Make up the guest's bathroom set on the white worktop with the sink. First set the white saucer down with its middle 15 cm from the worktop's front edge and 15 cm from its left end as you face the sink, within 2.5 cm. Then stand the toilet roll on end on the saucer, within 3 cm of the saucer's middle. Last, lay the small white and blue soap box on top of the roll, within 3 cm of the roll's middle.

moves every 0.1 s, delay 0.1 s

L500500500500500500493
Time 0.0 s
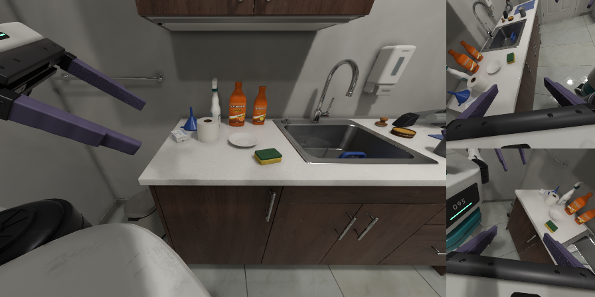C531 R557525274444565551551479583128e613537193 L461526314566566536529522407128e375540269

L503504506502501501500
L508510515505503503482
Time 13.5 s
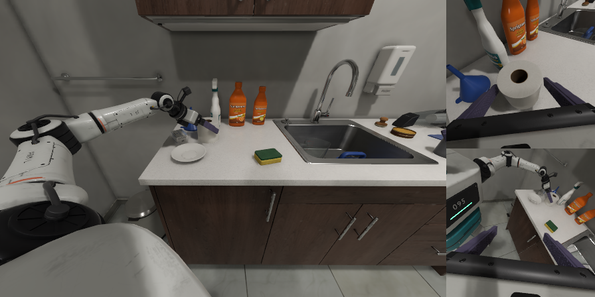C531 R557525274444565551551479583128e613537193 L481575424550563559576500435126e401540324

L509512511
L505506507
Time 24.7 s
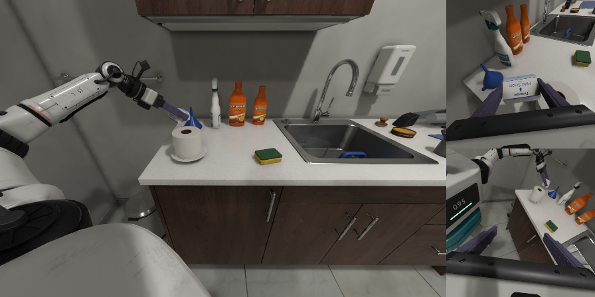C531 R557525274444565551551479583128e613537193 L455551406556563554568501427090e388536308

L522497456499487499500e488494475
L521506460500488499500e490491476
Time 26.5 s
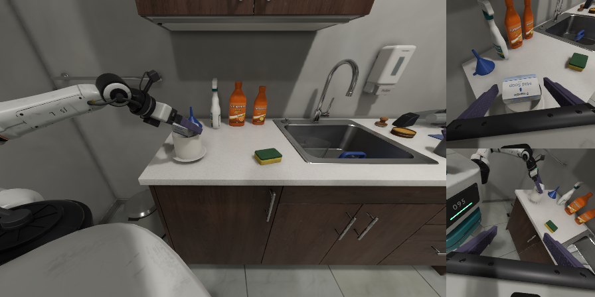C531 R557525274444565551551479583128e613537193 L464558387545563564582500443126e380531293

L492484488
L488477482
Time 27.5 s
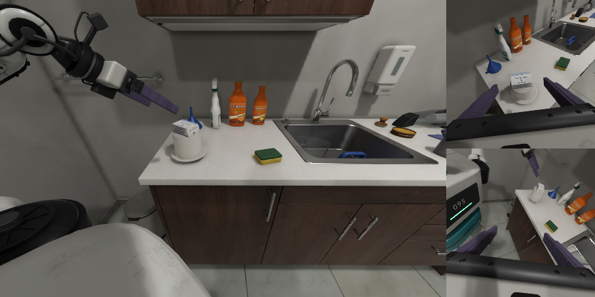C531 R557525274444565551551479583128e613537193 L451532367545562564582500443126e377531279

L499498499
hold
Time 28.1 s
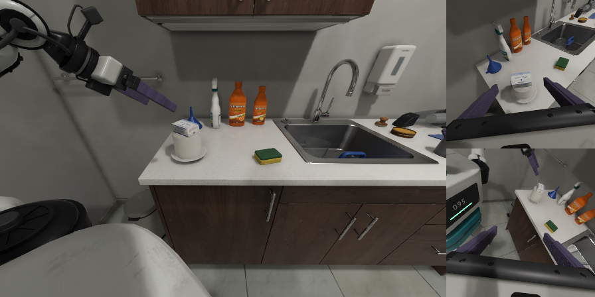C531 R557525274444565551551479583128e613537193 L450531366545563564582500443126e377531279

hold
hold
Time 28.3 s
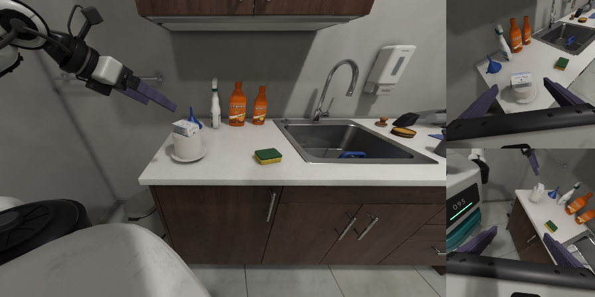C531 R557525274444565551551479583128e613537193 L450531366545563564582500443126e377531279

done
